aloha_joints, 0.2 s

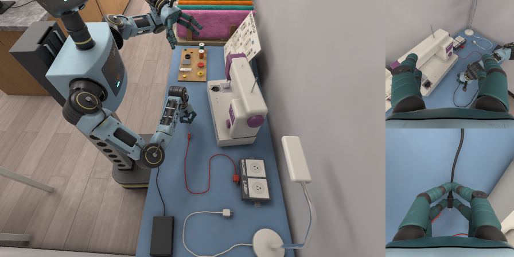R joints 46 27 -72 111 45 -91 51, 405 -31 50, 17 9 -98, 91 37 19, 0, tips 19 -2 130, 19 7 131, -19 12 131, -19 -10 131. L joints 59 48 -19 138 -100 83 -66, 416 88 448, 57 -65 -50, -76 -65 -2, 112, tips 19 66 131, 19 -66 131, -19 -66 131, -19 66 131. Torso joints 671. Base. Camera 429 -621 867, 0 54 -84, 100 -3 -2
[1.025, 0.833, -0.333, 2.404, -1.740, 1.449, -1.151, 1.00, 0.019, 0.066, 0.131, 0.019, -0.066, 0.131, -0.019, -0.066, 0.131, -0.019, 0.066, 0.131, 0.807, 0.471, -1.248, 1.931, 0.778, -1.592, 0.893, 0.00, 0.019, -0.002, 0.130, 0.019, 0.007, 0.131, -0.019, 0.012, 0.131, -0.019, -0.010, 0.131, 0.671, 0.000, 0.000, 0.000]

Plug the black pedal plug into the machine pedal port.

[1.026, 0.833, -0.333, 2.404, -1.740, 1.450, -1.151, 1.00, 0.019, 0.066, 0.131, 0.019, -0.066, 0.131, -0.019, -0.066, 0.131, -0.019, 0.066, 0.131, 0.849, 0.567, -1.291, 1.975, 0.757, -1.468, 0.596, 0.00, 0.019, 0.032, 0.101, 0.019, -0.040, 0.082, -0.019, -0.036, 0.085, -0.019, 0.036, 0.085, 0.671, 0.000, 0.000, 0.000]
